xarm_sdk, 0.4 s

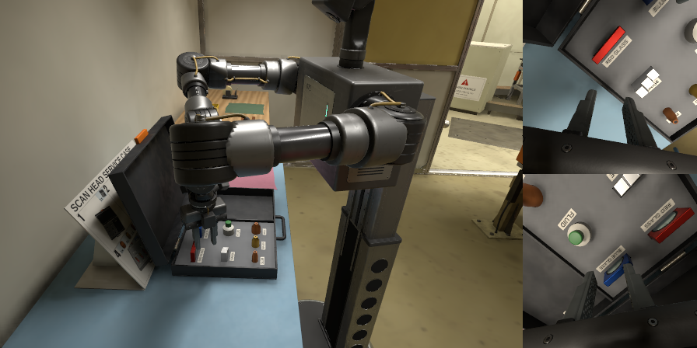R 432 -45 121, 0 0 -100, 70 71 0, 36. L 448 102 120, 0 0 -100, -96 -28 0, 35. Base. Camera 458 786 697, -20 -86 -47, -98 21 3
right.set_servo_cartesian([432.1, -44.5, 120.8, -179.8, 0.1, 135.4])
right.set_gripper_position(278)
left.set_servo_cartesian([447.9, 101.5, 120.3, -179.9, 0.0, -73.5])
left.set_gripper_position(270)
base.move(0.0, 0.0, 0.0)

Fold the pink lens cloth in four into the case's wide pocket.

right.set_servo_cartesian([484.8, -50.8, 120.4, -179.8, 0.0, 134.5])
left.set_servo_cartesian([474.8, 93.9, 119.8, -180.1, 0.0, -50.7])
base.move(0.1, 0.0, 0.0)
